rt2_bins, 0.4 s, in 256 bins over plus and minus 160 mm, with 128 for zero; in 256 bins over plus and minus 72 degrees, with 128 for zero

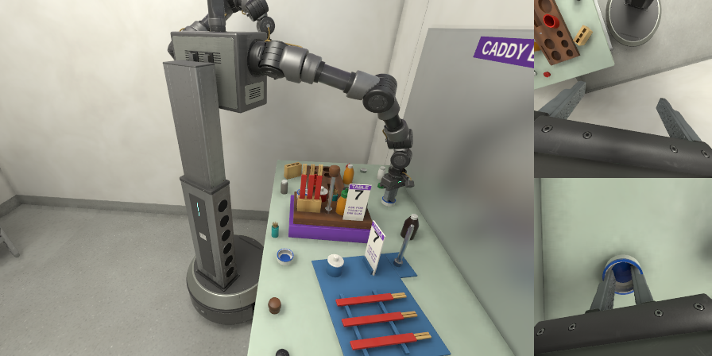R 309 -718 842, 0 0 -100, -87 50 0, 25. L 315 -35 1299, 0 0 -100, 0 100 0, 110. Base. Camera -762 -816 1507, 70 50 -51, 58 -81 0

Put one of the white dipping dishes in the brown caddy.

0 124 137 149 128 128 128 187 128 128 128 128 128 128 0 128 128 128
